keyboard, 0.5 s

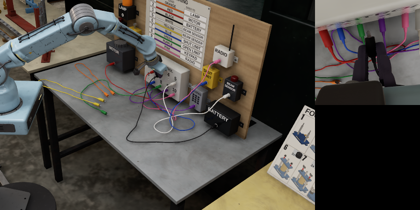R 45 855 1589, 32 90 28, 65 1 -76, 12. Base. Camera 1004, 3 55 84, 100 -5 0

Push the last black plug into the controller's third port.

> a9 f17 w22 l1 x12
